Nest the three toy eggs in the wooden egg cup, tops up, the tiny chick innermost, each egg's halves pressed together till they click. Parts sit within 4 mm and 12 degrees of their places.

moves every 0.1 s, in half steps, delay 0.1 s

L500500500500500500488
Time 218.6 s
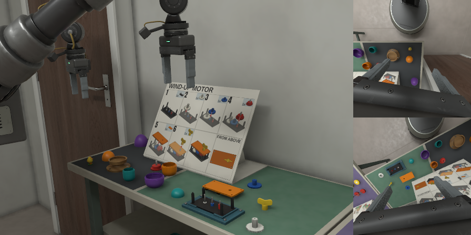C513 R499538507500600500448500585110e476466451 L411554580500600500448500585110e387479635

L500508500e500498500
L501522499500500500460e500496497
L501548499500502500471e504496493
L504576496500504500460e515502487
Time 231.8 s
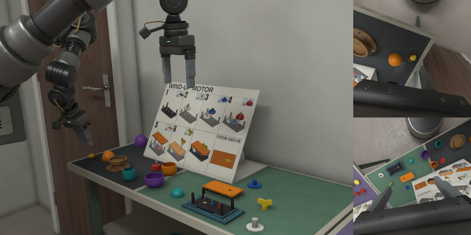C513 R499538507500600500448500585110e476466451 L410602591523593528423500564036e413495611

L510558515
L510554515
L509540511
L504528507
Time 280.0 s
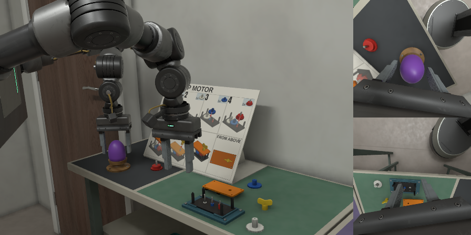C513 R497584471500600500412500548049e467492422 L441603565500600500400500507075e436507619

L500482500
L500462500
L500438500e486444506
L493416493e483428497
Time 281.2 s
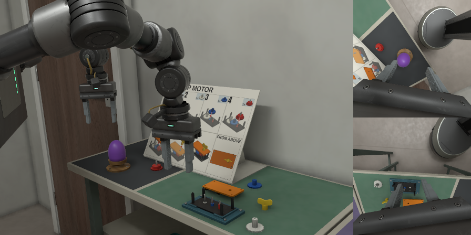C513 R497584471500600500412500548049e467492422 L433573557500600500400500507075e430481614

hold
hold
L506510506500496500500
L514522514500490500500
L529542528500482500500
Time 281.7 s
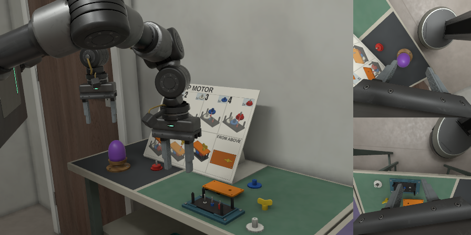C513 R496584471500600500412500548049e467492422 L433573557500600500400500506075e430481614

L537560539500476500500
L537582539500476500500
L529594531500482500500e516574518
L517590517500490500500e517568508
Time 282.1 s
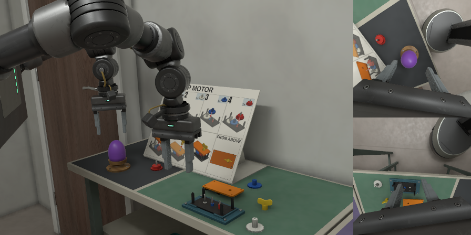C513 R497584471500600500412500548049e467492422 L440587564499600500400499490075e432492619

L506576506
L500556500500498497500
L499538499
L500518500
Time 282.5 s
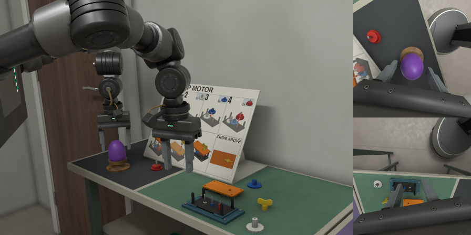C513 R497584471500600500412500548049e467492422 L441600565499600500401499487075e435504619

hold
L500500500
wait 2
R490504510506500497505 L500500500500500500476
R480510523513502493509 L500498500
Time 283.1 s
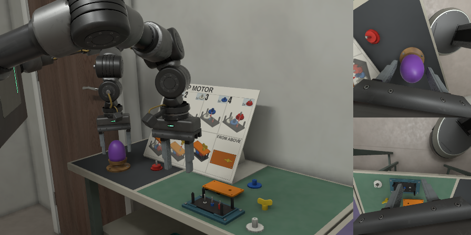C513 R497584471500600500412500548049e467492422 L441602565500600500401500487075e435506619

R466518537524502487500 L500488500
R454524550531502483504 L500476497
R447526557535502481500 L504468484500494500500
R444526560537504480505 L510468470500484500500
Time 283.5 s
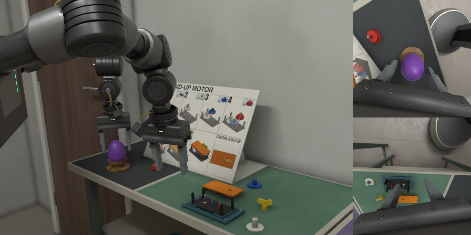C513 R491588478508599513413501549062e466496415 L442600565500600500401500487073e435504620

R445526561537504480500e495550459 L517480460500474500500
R445526561538502478504e497554469 L518494453501466501500
R444526560538502478500 L519500449500462500500
R444524560537502480505 L521502447500462500500
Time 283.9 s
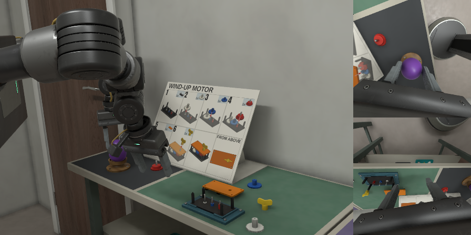C513 R480593490522590536414501551071e465506408 L444596558500600500404500471053e438501613

R444524560537502480500 L521504447500462500500
R444524560538502478500 L521504447500462500500
R444522557538502478500 L519506449499462499500
R444520554535504478500e450672465 L518510453499464499500
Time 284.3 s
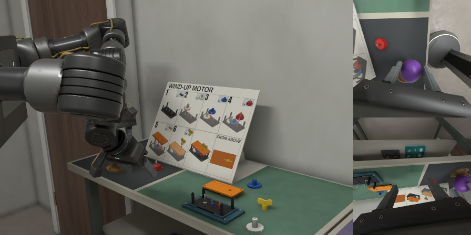C513 R470597501533577554415500552076e465525405 L448596549500600500413500450053e442503603

R451518547531504480500e426684467 L512518465500468500500
R458516540527502481500e402688471 L508524477500472500500
R464516537525502483500e382686483 L504528487500474500500
R462516539527502481500e366680503 L501532493499474499500
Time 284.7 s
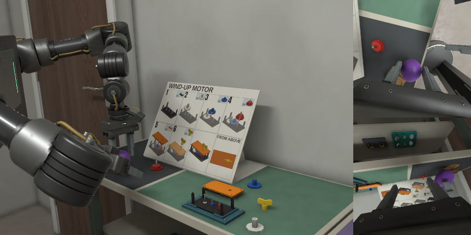C513 R459601512544556570416499554076e453558399 L451600540500600500429500429053e445507596

R459518541528504480500 L500536497500474500500
R454518544531504477500 L500532500500480500500
R450520549532506476500 L500526500
R461524557531506477500 L500518500
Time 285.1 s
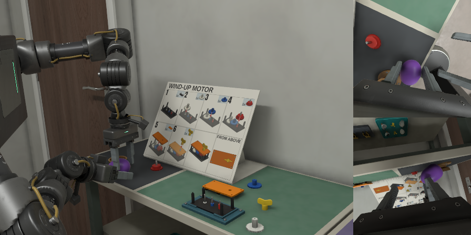C513 R452603519550540577416499555076e429589403 L451606539500600500441500419053e446512594

R488530569522504483500
R513530572513502490500
R527526563
R529520548501500499500
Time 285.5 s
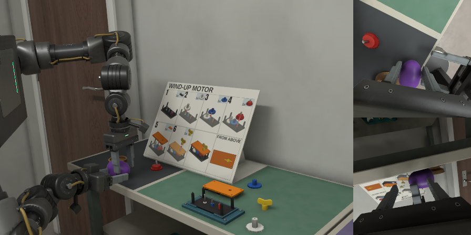C513 R447609533556518581418500557076e416601414 L451609539500600500443500418053e446514594

R534518536e524502538
R537514525 L490506499e500498497
hold
R535512504493512499506
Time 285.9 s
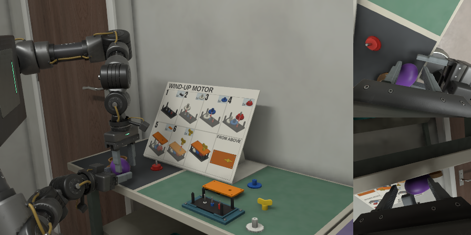C513 R447611540552515584415498553079e420602420 L453608539503600500442502418053e446513594

hold
hold
hold
hold
